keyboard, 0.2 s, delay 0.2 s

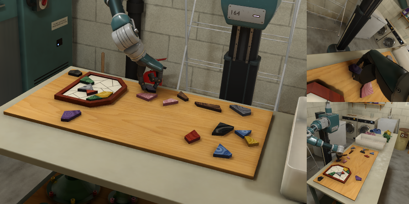R 28 629 1451, 0 100 0, 92 0 39, 15, tips 15 26 124, 15 70 125, 6 44 73, -10 40 65, -21 39 59. Base. Camera 656, 3 43 90, 100 -7 0

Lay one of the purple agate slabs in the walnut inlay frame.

> x6 middle 0 0 -1 little 0 0 -2
